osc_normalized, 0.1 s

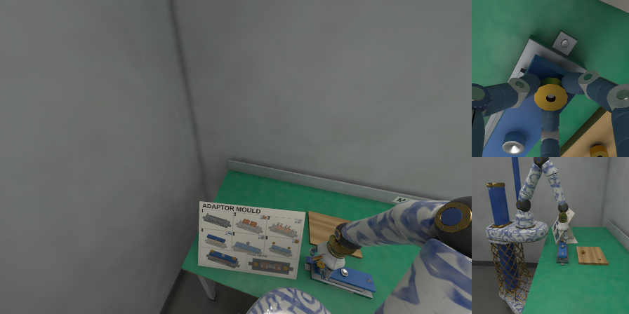R 369 -6 77, 0 0 -100, 98 20 0, 25, tips 0 -19 146, 18 10 147, -19 11 146. Base. Camera 16 192 813, 68 37 -63, 48 -88 0

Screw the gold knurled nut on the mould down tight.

[0.000, 0.000, 0.000, 0.001, 0.002, -0.035, 0.62, 0.000, 0.000, 0.000, 0.000, 0.000, 0.000, -0.006, 0.001, 0.001, 0.000, 0.000, 0.000]
